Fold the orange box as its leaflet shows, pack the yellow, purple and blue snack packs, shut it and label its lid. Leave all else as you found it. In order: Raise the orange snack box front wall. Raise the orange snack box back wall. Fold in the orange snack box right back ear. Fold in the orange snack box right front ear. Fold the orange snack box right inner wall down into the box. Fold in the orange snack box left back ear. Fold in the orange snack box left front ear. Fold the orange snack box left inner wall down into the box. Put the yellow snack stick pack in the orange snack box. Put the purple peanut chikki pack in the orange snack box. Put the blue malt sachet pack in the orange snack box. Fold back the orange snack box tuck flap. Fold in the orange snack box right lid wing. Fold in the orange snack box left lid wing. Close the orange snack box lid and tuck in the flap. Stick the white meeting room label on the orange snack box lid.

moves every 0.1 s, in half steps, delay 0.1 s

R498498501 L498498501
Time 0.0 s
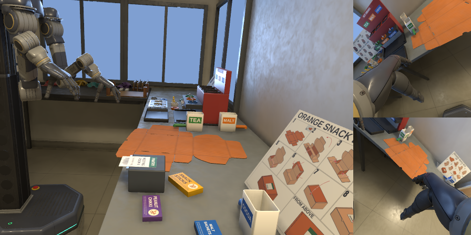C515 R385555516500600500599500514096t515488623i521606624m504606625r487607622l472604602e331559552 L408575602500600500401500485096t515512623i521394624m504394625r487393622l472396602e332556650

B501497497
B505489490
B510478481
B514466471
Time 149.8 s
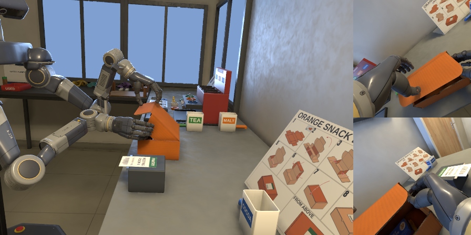C515 R478576493589521541545481413001t514537624i519553625m504551626r488556621l472551609e391599430 L474558526524597500403524506057t515489624i521417626m504417625r488417622l473414609e410579560

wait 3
L498498501
Rt498513495i501486494
hold
L498498501
Rt497514495i498488495m501498499
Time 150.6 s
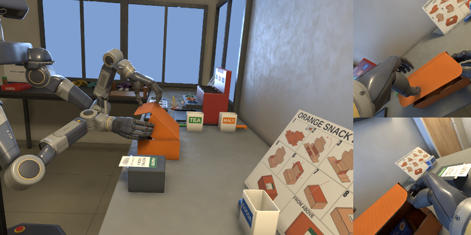C515 R478576493589522541545481413001t514536624i522553625m504550626r488556621l472551609e391599430 L474558526524597500403524506057t515489624i521417626m504417625r488417622l473414609e409580560

Rt497511496i498491496m500499499
Rt499504499i500497499m500499500 L498502501
R500502500t500499500i501501500m500501500r500501500l500501500 L499506503
R499500498t500497500i501502500m500502500r500503500l500503500 L499508503
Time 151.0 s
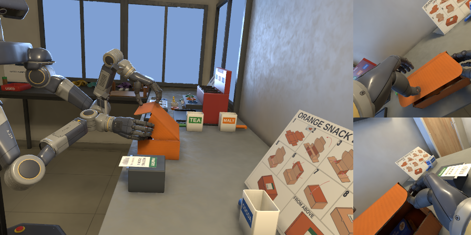C515 R478576493589522541545481413002t515536624i522554626m504551626r488556621l472551609e391599430 L474558526524597500403524506057t515489624i521417626m504417625r488417622l473414609e409580560

Rt499497500i500503500m500504500r500504500l500504500 L498506501
Rt500496500i500504500m500505500r500505500l500505500
R497498499t500489500i500513500m500516500r500510500l500515500
Rt500489500i499514500r500510501
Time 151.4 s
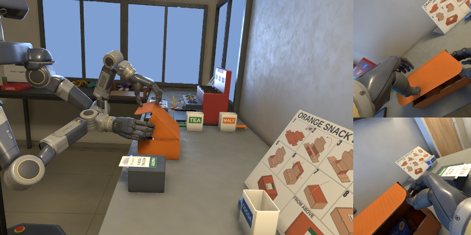C515 R478576493588522541546481413011t515531624i522558626m504555626r488561621l472556609e390599430 L474559526524597500403524506057t515489624i521417626m504417625r488417622l473414609e409581560

R497498497t500494500i499510500m500512500r500508501l500510500
R495498497l500508500
R491498499r500502500
R479500498
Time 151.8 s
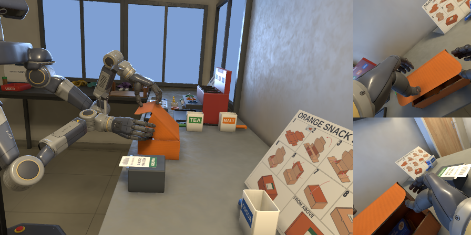C515 R477576492588522541546481413032t515523624i521570626m504570626r487570622l472572609e390599430 L474559526524597500403524506057t515489624i521417626m504417625r488417622l473414609e409581560

R463502497m500501499
R453502498
R451502492e475514493
R457500476e467514481
